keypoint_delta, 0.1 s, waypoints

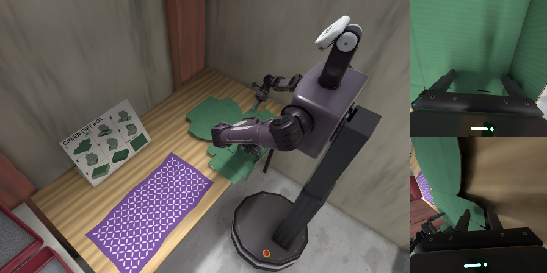R 345 1257 1285, -45 72 -53, 47 70 54, 40. L 263 1273 920, -11 99 9, 76 14 -63, 109. Base. Camera 2073, 1 77 64, 100 -1 0

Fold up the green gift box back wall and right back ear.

R492501491500498498500498498 L503508495500503500494497505 B500501500
